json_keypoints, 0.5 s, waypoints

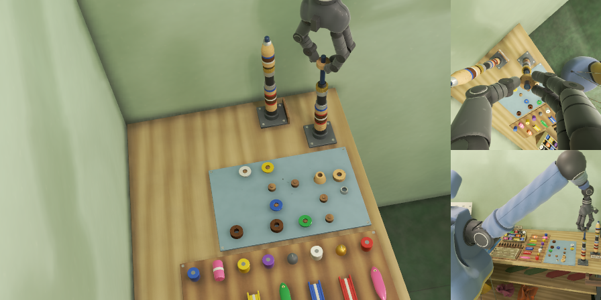R 516 -735 284, 0 -1 -100, -80 60 0, 21, tips 0 -22 176, 15 20 177, -15 22 178. Base. Camera 696 201 1220, 5 -60 -80, -99 6 -11
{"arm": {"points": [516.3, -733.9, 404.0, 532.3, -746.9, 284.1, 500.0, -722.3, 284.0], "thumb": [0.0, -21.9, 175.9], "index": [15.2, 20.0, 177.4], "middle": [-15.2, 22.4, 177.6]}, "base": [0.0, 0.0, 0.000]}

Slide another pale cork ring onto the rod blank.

{"arm": {"points": [515.7, -734.1, 353.0, 526.0, -742.6, 233.0, 505.3, -726.9, 232.9], "thumb": [0.0, -9.1, 171.5], "index": [15.2, 9.5, 174.0], "middle": [-15.2, 11.8, 173.8]}}
